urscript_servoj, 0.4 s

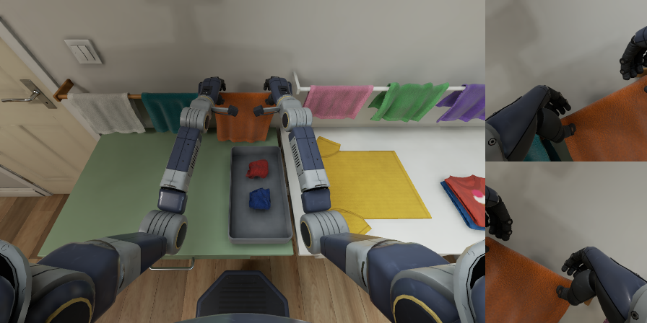R joints -6 36 -2 69 6 -25 4, 739 -93 1090, 64 21 -74, 75 1 66, 30, tips 15 25 124, 21 69 125, 4 69 125, -13 70 122, -27 72 109. L joints -8 36 -3 69 -2 -25 13, 738 76 1091, 65 -21 -73, -75 -1 -66, 28, tips 15 -26 125, 21 -68 126, 4 -68 125, -12 -69 122, -28 -71 109. Torso joints 708. Base. Head 0 55. Camera 107 0 1559, 57 0 -82, 0 -100 0
servoj([-0.1109, 0.6201, -0.0314, 1.2015, 0.1056, -0.4402, 0.0716]) # right
rq_move(176) # right
set_thumb([0.015, 0.025, 0.124]) # right
set_index([0.021, 0.069, 0.125]) # right
set_middle([0.004, 0.069, 0.125]) # right
set_ring([-0.013, 0.070, 0.122]) # right
set_little([-0.027, 0.072, 0.109]) # right
servoj([-0.1479, 0.6222, -0.0439, 1.1987, -0.0297, -0.4357, 0.2208]) # left
rq_move(182) # left
set_thumb([0.015, -0.026, 0.125]) # left
set_index([0.021, -0.068, 0.126]) # left
set_middle([0.004, -0.068, 0.125]) # left
set_ring([-0.012, -0.069, 0.122]) # left
set_little([-0.028, -0.071, 0.109]) # left
set_torso([0.708])
set_base([0.000, 0.000, 0.0000])
set_head([-0.0005, 0.9607])

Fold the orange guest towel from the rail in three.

servoj([-0.1160, 0.7178, -0.0175, 1.1452, 0.0971, -0.6517, 0.1028]) # right
rq_move(162) # right
set_thumb([0.015, 0.022, 0.124]) # right
set_index([0.021, 0.071, 0.125]) # right
set_middle([0.004, 0.071, 0.125]) # right
set_ring([-0.013, 0.072, 0.122]) # right
set_little([-0.027, 0.074, 0.109]) # right
servoj([-0.1408, 0.7173, -0.0477, 1.1421, 0.0137, -0.6359, 0.2139]) # left
rq_move(162) # left
set_thumb([0.015, -0.022, 0.125]) # left
set_index([0.021, -0.071, 0.126]) # left
set_middle([0.004, -0.072, 0.125]) # left
set_ring([-0.012, -0.072, 0.122]) # left
set_little([-0.027, -0.074, 0.109]) # left
set_base([0.000, 0.000, -0.0001])
